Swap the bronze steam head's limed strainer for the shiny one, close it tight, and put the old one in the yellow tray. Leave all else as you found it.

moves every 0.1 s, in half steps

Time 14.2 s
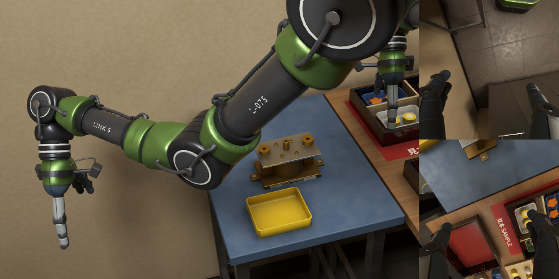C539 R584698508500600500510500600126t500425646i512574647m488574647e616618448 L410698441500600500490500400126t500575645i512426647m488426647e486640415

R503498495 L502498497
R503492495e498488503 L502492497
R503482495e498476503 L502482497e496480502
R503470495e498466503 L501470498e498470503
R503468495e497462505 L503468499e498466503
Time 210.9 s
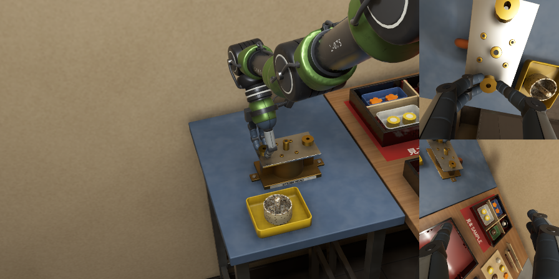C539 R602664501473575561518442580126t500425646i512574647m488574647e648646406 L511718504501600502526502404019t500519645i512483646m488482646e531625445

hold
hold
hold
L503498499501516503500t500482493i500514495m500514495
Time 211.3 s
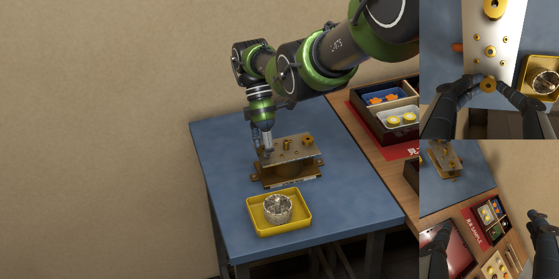C539 R602664501473575561518442580126t500425646i512574647m488574647e648646406 L511718504501600502519502402019t500519645i512483647m488482646e532625445

L503498499501532503500t500471485i500523489m500523490
L503498499501544503500t500467481i500527487m500527487
L503498499502546501500t500467481m500527487
L503496499502548501500i500527487
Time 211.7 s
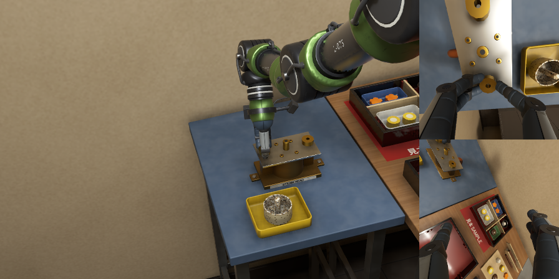C539 R602664501473575561518442580126t500425646i512574647m488574647e648646406 L511718504501600502498502400018t500518644i512484646m488483646e533626444

L503496499502548501500
L503496499501548503500
L503496499501546503500
L503496499501538503500
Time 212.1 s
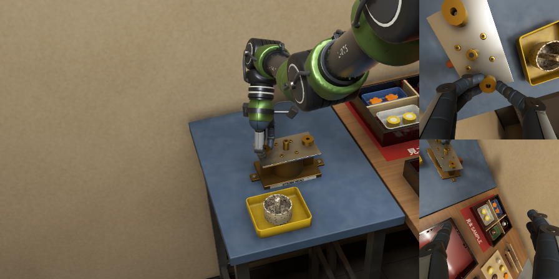C539 R602664501473575561518442580126t500425646i512574647m488574647e648646406 L511718504501600501471502404018t500518644i512484646m488482646e536630442

L503496499502528501500
L503496499502522501500
L502496497500494500500
hold
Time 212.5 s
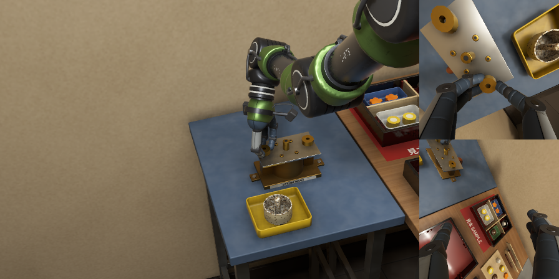C539 R602664501473575561518442580126t500425646i512574647m488574647e648646406 L511718504502600501460502408018t500518644i512484646m488482646e537631440

hold
hold
hold
L504496498502514504500
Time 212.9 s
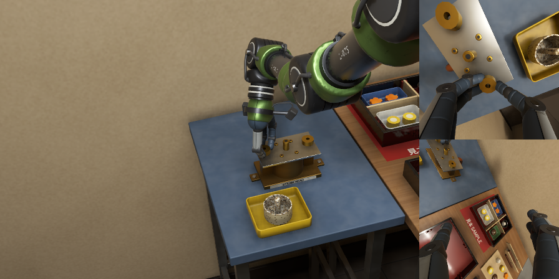C539 R602664501473575561518442580126t500425646i512574647m488574647e648646406 L511718504502600501465502406017t500518644i512484646m488482646e536630441

L505494499504528505500
L505494499504538505500
L504494498502540504500
L503494499501542503500
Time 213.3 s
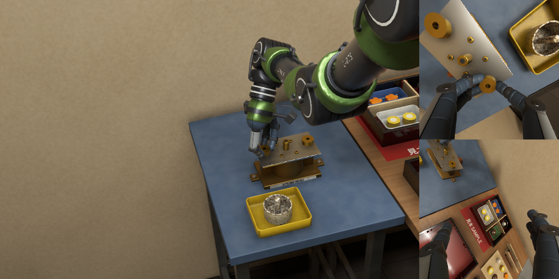C539 R602664501473575561518442580126t500425646i512574647m488574647e648646406 L511718504501600502447502415018t500518644i512484646m488482646e539634437

L503494499501542503500
L503494499501542503500
L502494501501540503500
L501494503501530503500
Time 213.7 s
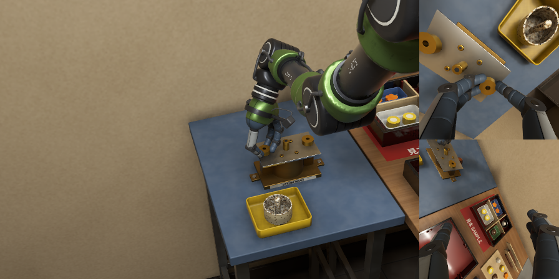C539 R602664501473575561518442580126t500425646i512574647m488574647e648646406 L511718503501600501429502430016t500518644i512488645m488481646e541637434

Li500522489m500529486
hold
Lt500467481i500520490
hold
L501498498500500500500
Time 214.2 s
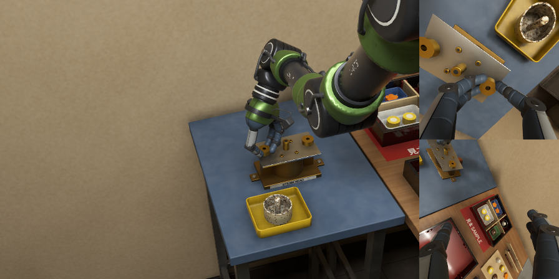C539 R602664501473575561518442580126t500425646i512574647m488574647e648646406 L511718503501600501426501432016t500518644i512488645m488481646e541637433

hold
hold
hold
L502498497500500500500
hold
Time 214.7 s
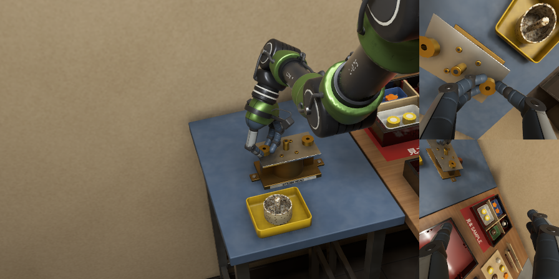C539 R602664501473575561518442580126t500425646i512574647m488574647e648646406 L511718503502600501427502431015t500517644i512488645m488481646e541637433

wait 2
Lt500469483i500518492m500529487
Lt500484493i500509496m500515495
Lt500501500i500500501m500500501
Lt500502500i500499500m500499500
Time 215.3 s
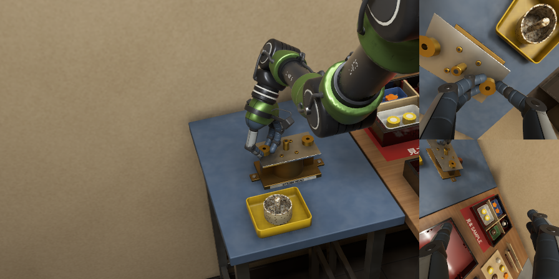C539 R602664501473575561518442580126t500425646i512574647m488574647e648646406 L511718503502600501428502431019t500519644i512487646m488480647e541637433

Lt500502500i500498500m500498500
L501498498t500503499i500497499m500497499
Lt500507500i500489500m500494499
Lt500509501i500486501m500494500
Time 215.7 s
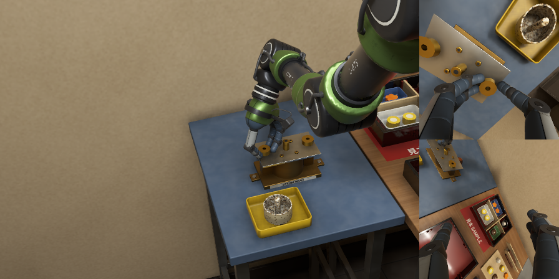C539 R602664501473575561518442580126t500425646i512574647m488574647e648646406 L511718503502600501427502432029t500524644i512481645m488475646e541637433

Lt500505501i500488501m500497500
Lt500502501i500495501
hold
L501492498502502501500i500499501
L501484503503504502500
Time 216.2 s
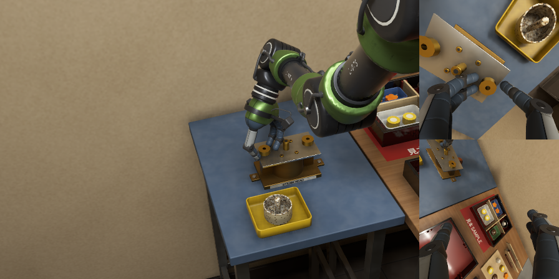C539 R602664501473575561518442580126t500425646i512574647m488574647e648646406 L511718503502600501427502432037t500528645i512473646m488473646e541637433

L500472504
L501464503i500501500
L509458501500504500500t500498500i500502500m500502500
L523454500500506500500t500494499i500506499m500505499
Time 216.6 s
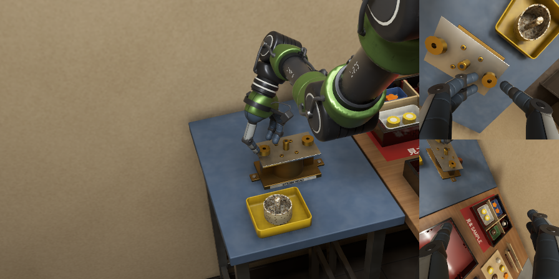C539 R602664501473575561518442580126t500425646i512574647m488574647e648646406 L511713504501600502426502433037t500527645i512473647m488473646e541638431

L553458508500512500500t500498500i500503500m500502500
L590466516500518500500t500501501i500499500m500499501
L615486521499524502500t500503501m500498501
L626508523499526502500
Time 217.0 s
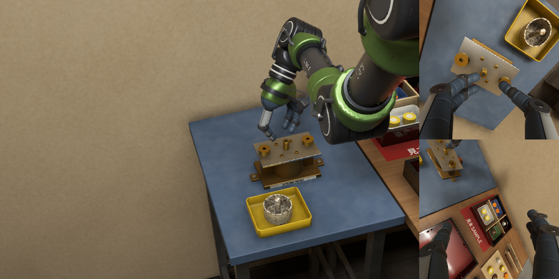C539 R602664501473575561518442580126t500425646i512574647m488574647e648646406 L524707507501600502419502441034t500526645i512475647m488475647e547640430

L603530519500522500500i500499500
L567548512501516498500
L532552505501508498500
L512544500
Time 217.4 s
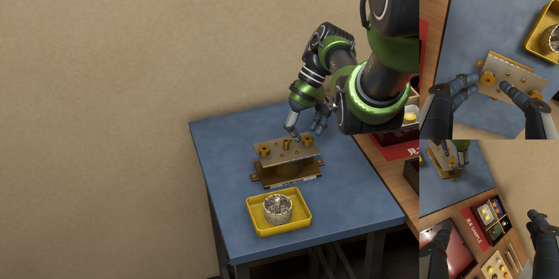C539 R603664501473575561518442580126t500425646i512574647m488574647e648646406 L538714510501600501413501450035t500527646i512474647m488474647e553638433

L504526498
hold
L501500498
Lt500499500i500501500m500501500
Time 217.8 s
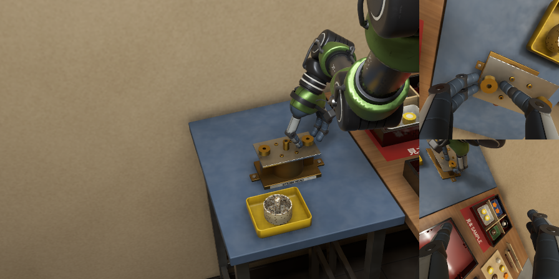C539 R602664501473575561518442580126t500425646i512574647m488574647e648646406 L538718510501600502413502450035t500527646i512474647m488474647e553637434

Lt500495500i500505500m500506500
hold
Lt500495500i500505500m500506500
Lt500495500i500505500m500506500
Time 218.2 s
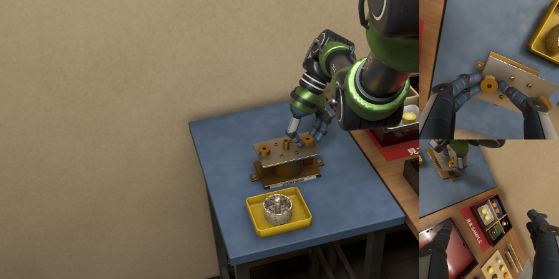C539 R602664501473575561518442580126t500425646i512574647m488574647e648646406 L538718510501600502413502450027t500523646i512479647m488480647e553637434

Lt500500499i500505500m500506500
Lt500501500i500505500m500506500
Lt500498499i500501499m500502499
Lt500483494i500510496m500511495
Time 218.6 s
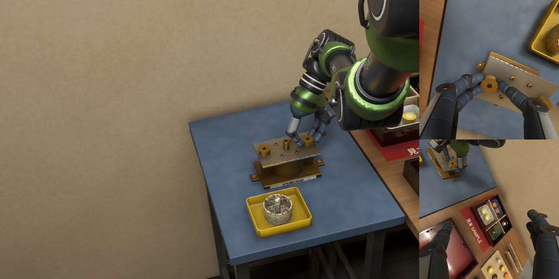C539 R602664501473575561518442580126t500425646i512574647m488574647e648646406 L539718510501600502413502450023t500523646i512482647m488483647e553637434

Lt500470486i500519491m500521490
Lt500464480i500526488m500527487
Lm500527487
Lt500467482
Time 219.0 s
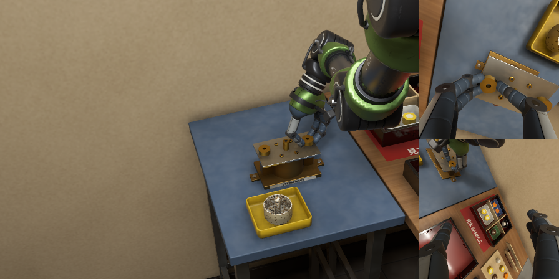C539 R602664501473575561518442580126t500425646i512574647m488574647e648646406 L538718510501600502413502450018t500519644i512484646m488484646e553637434

Lm500528486
hold
hold
L504496498499516502500
L503496499499532502500
